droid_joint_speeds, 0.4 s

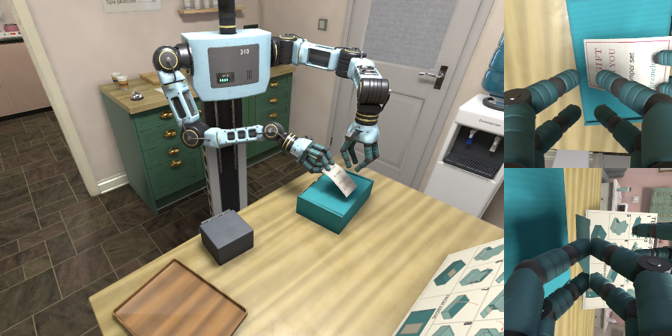R joints 15 -6 -52 90 -22 -39 34, 513 174 157, 78 53 -34, 31 15 94, 0, tips 18 -3 130, 19 7 130, -19 7 131, -19 -4 131. L joints 86 34 -86 69 86 -87 53, 593 215 205, 5 -3 -100, -94 -33 -4, 12, tips 18 14 131, 19 -14 131, -19 -14 131, -19 14 131. Torso joints 814. Base. Camera 1131 -349 663, -77 32 -55, 38 92 -1

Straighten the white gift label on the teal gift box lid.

[0.00, 0.00, 0.00, 0.01, 0.00, 0.00, 0.00, 1.00, 0.000, -0.003, 0.000, 0.000, 0.000, 0.000, 0.000, 0.000, -0.004, 0.000, 0.000, 0.000, 0.00, -0.09, 0.00, -0.16, 0.00, -0.06, 0.05, 0.89, 0.000, 0.000, 0.000, 0.000, 0.000, 0.000, 0.000, 0.000, 0.000, 0.000, 0.000, 0.000, 0.000, 0.000, 0.000, 0.000]
